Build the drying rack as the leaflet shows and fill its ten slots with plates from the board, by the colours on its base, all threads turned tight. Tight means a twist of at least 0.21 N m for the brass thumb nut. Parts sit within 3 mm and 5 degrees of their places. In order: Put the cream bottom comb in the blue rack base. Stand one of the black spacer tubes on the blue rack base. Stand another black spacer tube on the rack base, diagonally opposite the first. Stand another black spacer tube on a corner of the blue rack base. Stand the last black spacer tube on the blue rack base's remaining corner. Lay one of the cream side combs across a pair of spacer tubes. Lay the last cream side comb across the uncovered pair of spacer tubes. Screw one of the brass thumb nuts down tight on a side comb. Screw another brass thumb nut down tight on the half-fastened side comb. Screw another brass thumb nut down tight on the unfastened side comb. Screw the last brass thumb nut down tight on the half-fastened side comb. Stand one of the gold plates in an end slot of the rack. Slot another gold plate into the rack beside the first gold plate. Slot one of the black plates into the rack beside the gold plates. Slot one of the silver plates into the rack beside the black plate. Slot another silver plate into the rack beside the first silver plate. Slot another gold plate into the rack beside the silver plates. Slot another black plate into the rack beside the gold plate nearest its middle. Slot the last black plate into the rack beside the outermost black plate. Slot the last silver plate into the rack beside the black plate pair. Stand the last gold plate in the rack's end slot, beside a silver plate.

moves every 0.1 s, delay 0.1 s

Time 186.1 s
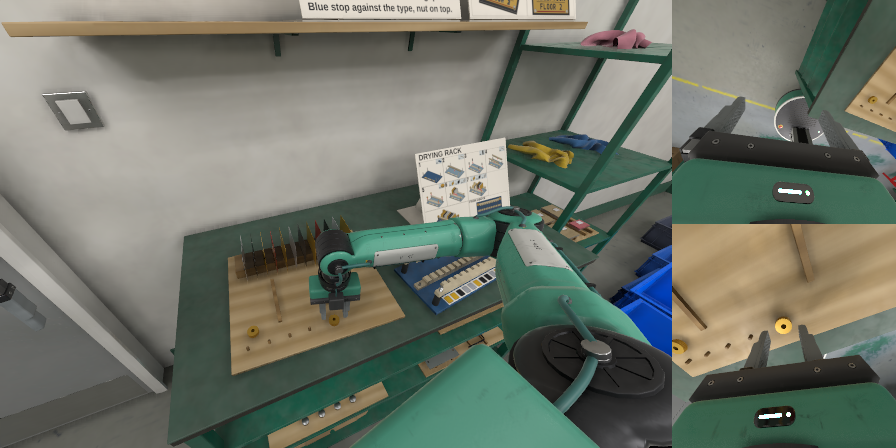C539 R501648340500600500599500512042e593590351 L375596293500600499584500554110e348554205 E468538

hold
hold
R500509499
R500517500
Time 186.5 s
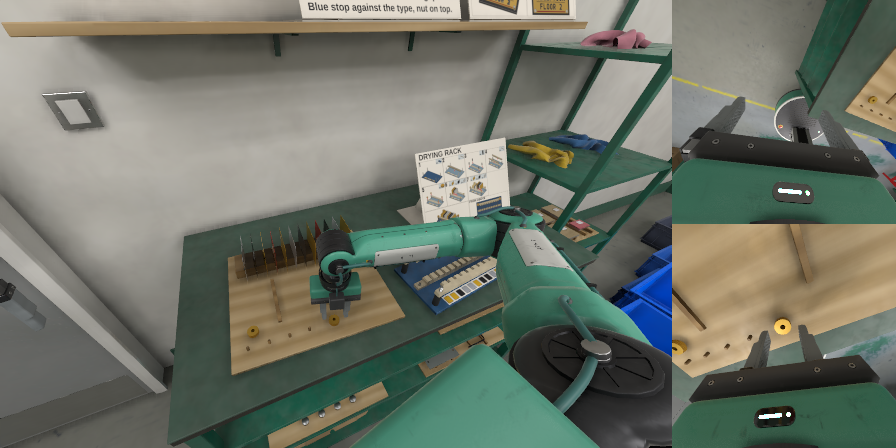C539 R501648340500600500599500512042e594590351 L375596293500600499584500554110e348554205 E468538

R500519500
R500514500
R500508499
hold
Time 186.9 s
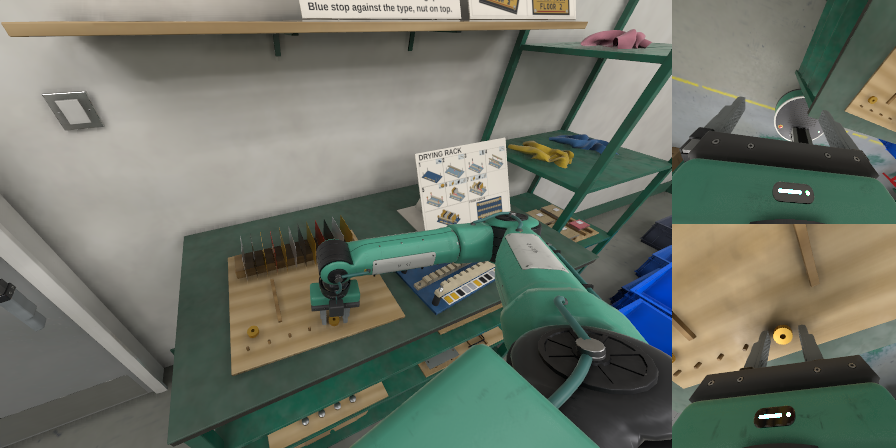C539 R501656340500600500599500512042e593593350 L375596293500600499584500554110e348554205 E468538

hold
R500499499500500500474
hold
hold
